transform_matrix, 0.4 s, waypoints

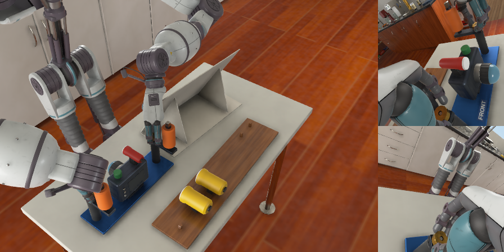R 481 -369 151, 0 0 -100, -83 56 0, 17, tips 21 38 153, 34 76 154, 9 75 154. L 478 -69 152, 0 0 -100, -71 70 0, 30, tips 22 -33 153, 33 -83 155, 9 -83 154. Base. Camera 1124 -718 1080, -43 57 -70, 80 60 0
right matrix: -0.557 -0.830 -0.001 0.481 -0.830 0.557 -0.005 -0.369 0.004 -0.002 -1.000 0.151; gripper: 0.017; thumb: 0.021 0.038 0.153; index: 0.034 0.076 0.154; middle: 0.009 0.075 0.154
left matrix: -0.703 -0.711 0.000 0.478 -0.711 0.703 -0.003 -0.069 0.002 -0.002 -1.000 0.152; gripper: 0.030; thumb: 0.022 -0.033 0.153; index: 0.033 -0.083 0.155; middle: 0.009 -0.083 0.154
base: 0.000 0.000 0.000

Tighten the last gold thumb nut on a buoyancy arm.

right matrix: -0.758 -0.652 0.004 0.481 -0.652 0.758 -0.002 -0.368 -0.002 -0.004 -1.000 0.150; gripper: 0.002; thumb: 0.025 0.065 0.143; index: 0.031 0.062 0.149; middle: 0.008 0.065 0.149
left matrix: -0.703 -0.711 0.000 0.477 -0.711 0.703 -0.003 -0.069 0.002 -0.002 -1.000 0.153; gripper: 0.029; middle: 0.009 -0.082 0.154
base: 0.000 0.000 -0.001
